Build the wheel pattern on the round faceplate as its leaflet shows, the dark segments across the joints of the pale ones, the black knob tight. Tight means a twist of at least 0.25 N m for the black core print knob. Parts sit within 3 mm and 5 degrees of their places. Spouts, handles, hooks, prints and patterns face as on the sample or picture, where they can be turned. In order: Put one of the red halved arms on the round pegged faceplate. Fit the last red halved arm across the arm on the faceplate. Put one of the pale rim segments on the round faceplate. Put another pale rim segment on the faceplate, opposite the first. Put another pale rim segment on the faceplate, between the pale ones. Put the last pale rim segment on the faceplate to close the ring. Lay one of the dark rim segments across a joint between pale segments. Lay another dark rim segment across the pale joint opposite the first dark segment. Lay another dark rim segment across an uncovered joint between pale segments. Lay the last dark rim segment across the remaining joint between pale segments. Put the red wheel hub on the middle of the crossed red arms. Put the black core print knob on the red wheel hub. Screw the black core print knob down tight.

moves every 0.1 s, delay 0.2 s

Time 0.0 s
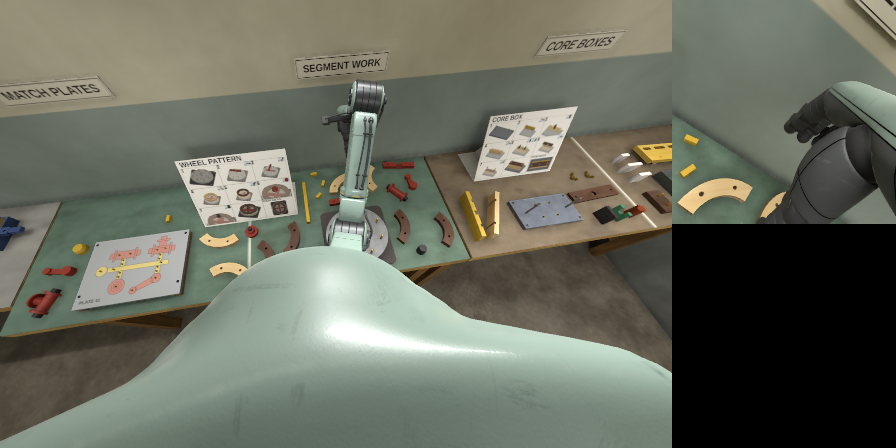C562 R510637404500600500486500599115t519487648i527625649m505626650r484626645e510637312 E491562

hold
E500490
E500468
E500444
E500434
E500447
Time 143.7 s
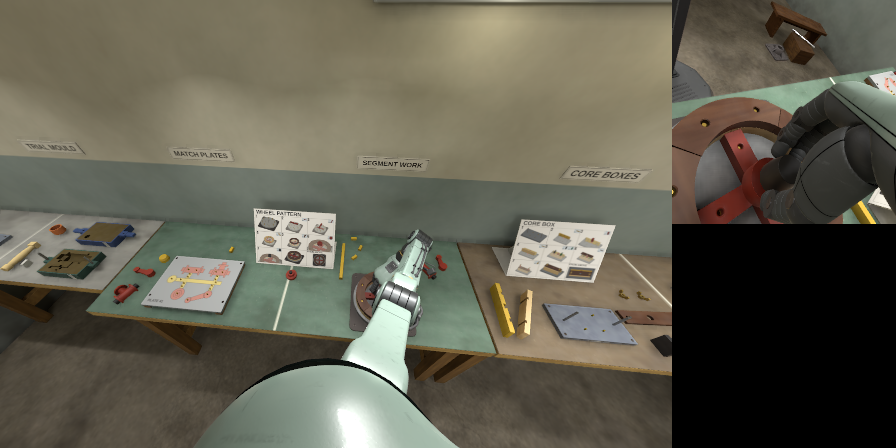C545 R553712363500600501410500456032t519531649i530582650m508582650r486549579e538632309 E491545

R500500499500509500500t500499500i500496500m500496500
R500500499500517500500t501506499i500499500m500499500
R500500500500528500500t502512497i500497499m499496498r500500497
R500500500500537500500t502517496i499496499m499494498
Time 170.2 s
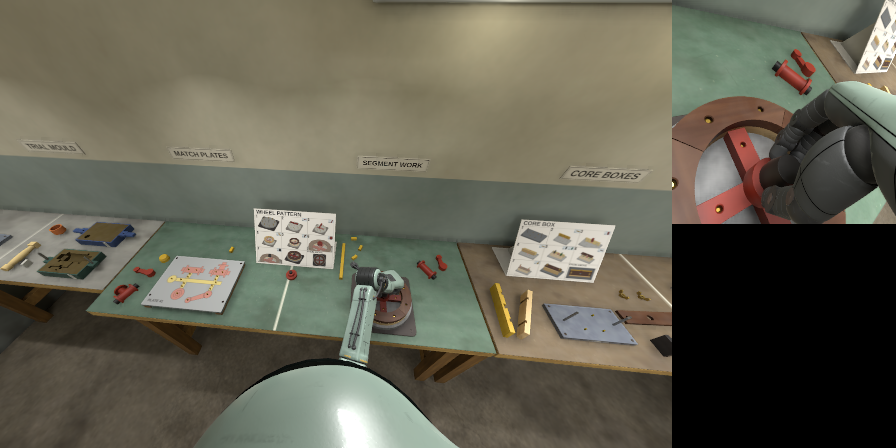C545 R553713363500600500595500532027t520532649i531578650m508579649r486552568e505666265 E491545

R501500500499539500500
R501501500499541500500
R501501500499542500500
R500500500499538501500
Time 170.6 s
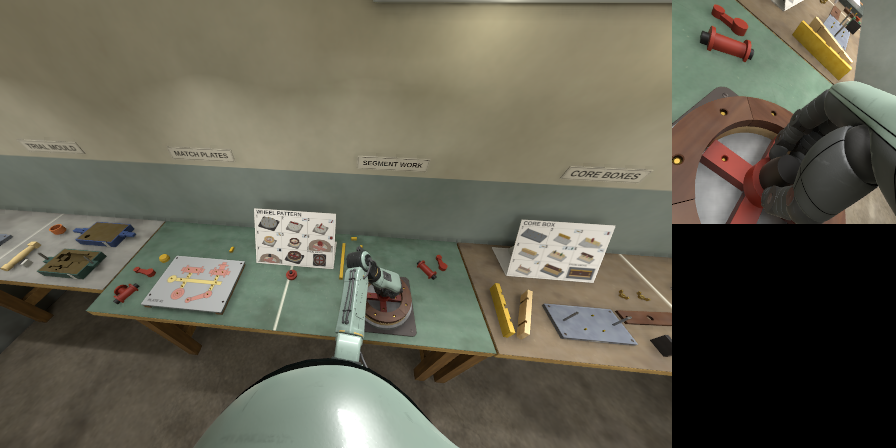C545 R553713363501600500596500472027t519532649i531578650m508579649r486552568e507660281 E491545

R501500500499531501500t504516496
R501500499499520501500
R500500499499509501500
hold
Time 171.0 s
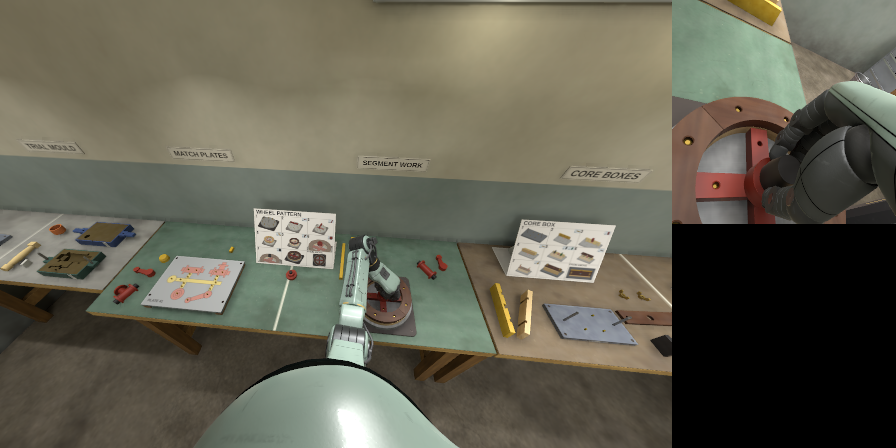C545 R552713363501600500578500438027t519532649i531578650m508579649r486552568e509653294 E491545

hold
R501500500500499500500t502512497i499494498m500496498
R501500500500497500500t500503500i500498500m500499500
R501500500500491500500t499500500i500501500m500501500
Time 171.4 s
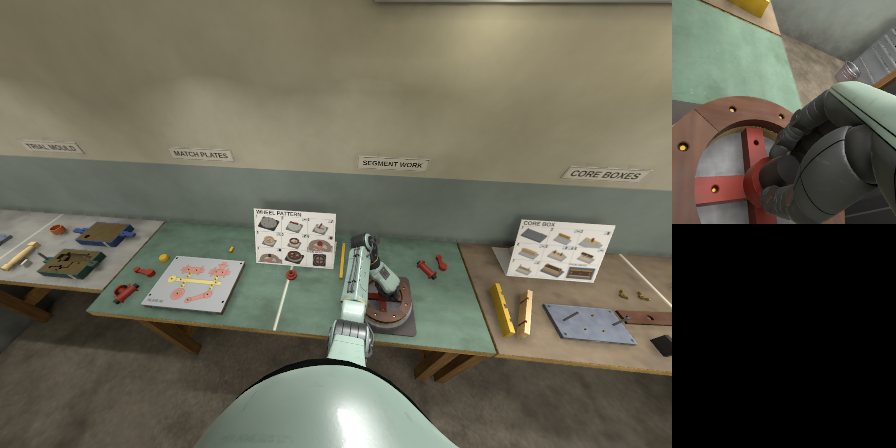C545 R552713363500600500577500437028t520532649i531578650m508579649r486552568e510652295 E491545

R501500500500483500500t500499500
R500501500500471501500i500501500m500501500
R499501499500462501500t500500499i500502500m500501500
R499500498500459500500t500497500i500504500m500504500
